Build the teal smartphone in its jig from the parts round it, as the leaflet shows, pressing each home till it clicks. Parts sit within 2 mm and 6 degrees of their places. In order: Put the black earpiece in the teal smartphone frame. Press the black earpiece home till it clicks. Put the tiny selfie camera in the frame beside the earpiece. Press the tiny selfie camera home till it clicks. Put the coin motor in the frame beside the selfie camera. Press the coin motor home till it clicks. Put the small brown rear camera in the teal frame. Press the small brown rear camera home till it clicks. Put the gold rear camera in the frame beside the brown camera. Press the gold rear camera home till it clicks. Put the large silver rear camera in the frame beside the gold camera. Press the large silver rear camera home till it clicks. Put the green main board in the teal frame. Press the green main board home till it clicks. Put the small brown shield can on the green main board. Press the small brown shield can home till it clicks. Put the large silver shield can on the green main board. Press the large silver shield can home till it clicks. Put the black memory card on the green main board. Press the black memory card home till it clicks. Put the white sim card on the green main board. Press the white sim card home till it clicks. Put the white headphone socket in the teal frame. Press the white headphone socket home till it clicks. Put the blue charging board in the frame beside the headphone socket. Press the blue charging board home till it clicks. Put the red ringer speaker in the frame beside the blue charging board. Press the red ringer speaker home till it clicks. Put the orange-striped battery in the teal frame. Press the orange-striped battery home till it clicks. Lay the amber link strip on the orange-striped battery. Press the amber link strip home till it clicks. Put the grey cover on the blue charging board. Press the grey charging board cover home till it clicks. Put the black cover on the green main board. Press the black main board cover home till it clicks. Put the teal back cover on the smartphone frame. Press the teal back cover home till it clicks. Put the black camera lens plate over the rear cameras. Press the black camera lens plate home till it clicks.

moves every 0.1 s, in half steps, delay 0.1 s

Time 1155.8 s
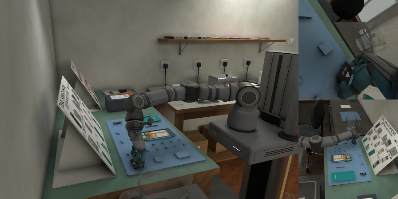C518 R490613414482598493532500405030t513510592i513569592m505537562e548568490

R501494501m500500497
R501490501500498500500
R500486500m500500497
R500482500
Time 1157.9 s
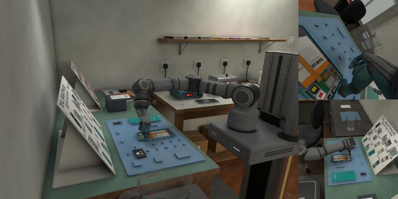C518 R496608459483598495531500405020t513516590i514561591m506536561e560566525

Rt500503500i500495500
Rt500504500i500495500
Rt501504500i501495500
Ri501495500
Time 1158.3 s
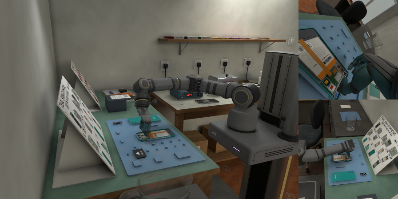C518 R496609463483599495531501405014t514519591i514556592m505537563e561566526

R500500500t501503500i501495500
Rt500503500i500495500
Rt500504500i500495500
Rt500504500i500495500
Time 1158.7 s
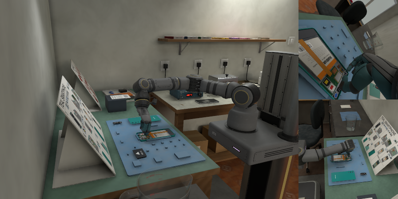C518 R496609463484599495531501405007t515523591i515550592m506537563e561566526

Rt500504500i501495500
Rt500504500i501495500
Rt500504499
R500498497t500500499i499507500
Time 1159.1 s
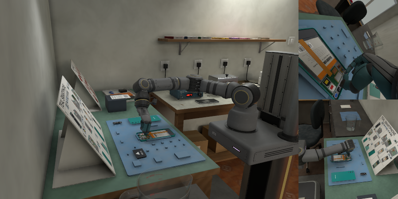C518 R496609463484599495531501405000t515528591i516544592m506537563e561566526

R496496482501500499500t500493500i498514500
R494494460504498496500t499487500i497519499
R490494434507496493500t498484501i497519499
R486494412510496490500t498486502i498516501
